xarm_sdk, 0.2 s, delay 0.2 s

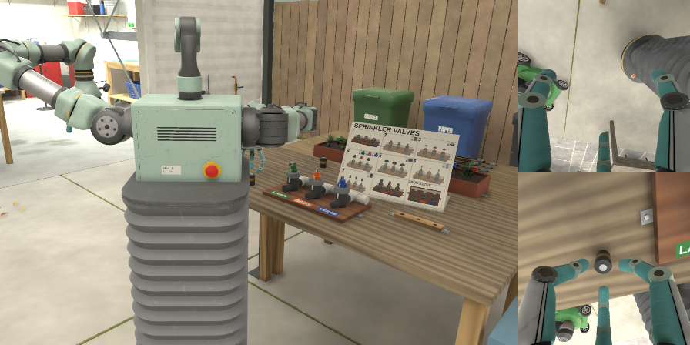R 592 -172 73, 0 0 -100, -100 5 0, 50, tips 0 -33 146, 28 17 146, -29 16 146. L 334 386 313, 0 0 -100, 0 -100 0, 142, tips 0 82 147, 71 -41 147, -71 -41 147. Base. Camera -1132 -149 644, 95 -3 -32, -3 -100 2
right.set_servo_cartesian([592.2, -172.0, 73.4, 179.9, 0.0, -92.6])
right.set_gripper_position(299)
right.move_thumb(0.0, -32.9, 146.4)
right.move_index(28.3, 16.8, 146.3)
right.move_middle(-28.7, 16.5, 146.4)
left.set_servo_cartesian([333.6, 386.4, 312.5, 179.9, 0.1, 0.0])
left.set_gripper_position(850)
left.move_thumb(0.0, 82.0, 146.6)
left.move_index(71.1, -41.1, 146.5)
left.move_middle(-71.1, -41.0, 146.5)
base.move(0.0, 0.0, 0.0)

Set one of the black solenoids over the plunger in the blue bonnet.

right.set_servo_cartesian([592.5, -171.9, 56.8, 180.1, 0.1, -92.1])
right.set_gripper_position(293)
right.move_thumb(0.0, -31.0, 146.4)
right.move_index(26.8, 15.8, 146.3)
right.move_middle(-27.3, 15.5, 146.3)
left.set_servo_cartesian([333.7, 386.8, 312.4, 179.9, 0.1, 0.0])
